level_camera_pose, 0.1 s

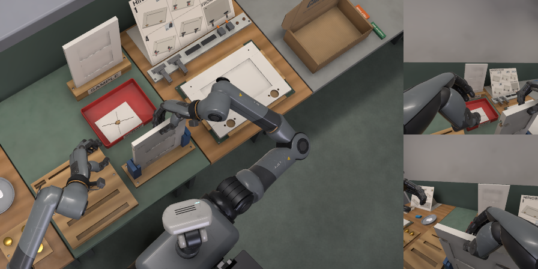R -2 1606 610, -46 78 -42, -68 0 74, 9, tips 17 32 124, 24 58 124, 6 56 123, -13 56 121. L -176 1555 501, 52 71 48, 56 13 -82, 35, tips 17 -21 123, 26 -72 125, 6 -73 124, -15 -72 120. Base. Camera 1929, 8 94 34, 100 -8 0
R500902402454578458432500574009t500500500i500500500m500500500r500500500 L456889375552571548556513418035t500500500i500500500m500500500r500500500 B500500500

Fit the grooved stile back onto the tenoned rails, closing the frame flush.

R500903403453578458433500574000t505535484i498480491m500487493r500498499 Lm500501500
